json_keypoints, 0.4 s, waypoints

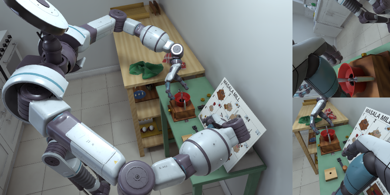R 675 -87 192, -54 19 -82, 34 94 0, 119, tips 21 -14 152, 30 130 154, 6 130 154. L 588 293 144, 41 -45 -79, 74 67 0, 107, tips 22 6 154, 34 -122 155, 9 -121 155. Base. Camera 516 -918 1111, -8 77 -63, 99 2 -11
{"right": {"points": [739.8, -110.6, 290.7, 652.0, -152.9, 192.1, 698.9, -22.0, 192.1], "thumb": [21.3, -13.7, 151.9], "index": [29.9, 129.7, 153.6], "middle": [5.8, 130.3, 154.5]}, "left": {"points": [538.7, 347.1, 239.5, 634.7, 335.7, 144.4, 541.2, 250.4, 144.4], "thumb": [21.6, 5.6, 153.6], "index": [33.9, -121.5, 155.1], "middle": [9.3, -121.2, 154.6]}, "base": [0.0, 0.0, 0.000]}

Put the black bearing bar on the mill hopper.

{"right": {"points": [740.3, -110.6, 290.3, 652.4, -152.9, 191.7, 699.3, -22.1, 191.7], "thumb": [21.2, -13.5, 151.9], "index": [30.0, 129.5, 153.6], "middle": [5.7, 130.2, 154.5]}, "left": {"points": [535.2, 351.6, 247.3, 630.9, 339.9, 151.9, 537.3, 254.8, 152.3], "thumb": [21.6, 4.6, 153.5], "index": [34.0, -120.5, 155.1], "middle": [9.3, -119.6, 154.6]}, "base": [0.1, 0.1, 0.000]}
